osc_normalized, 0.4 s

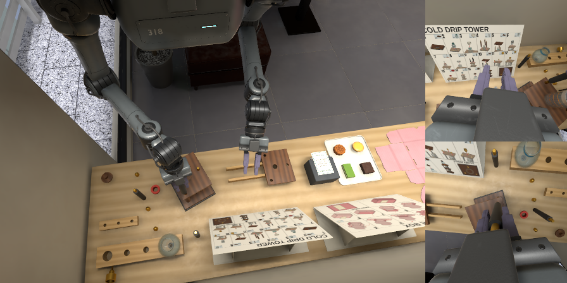R 359 -83 300, 25 7 -97, 26 -96 0, 25. L 358 166 357, 79 -18 -59, -26 -96 -5, 26. Base. Camera 604 -8 1164, -42 7 -90, 15 99 0

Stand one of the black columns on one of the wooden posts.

[-0.003, -0.002, -0.023, 0.001, -0.006, 0.001, 0.68, 0.000, 0.000, 0.000, 0.000, 0.000, 0.000, 0.44, 0.000, 0.000, 0.000]
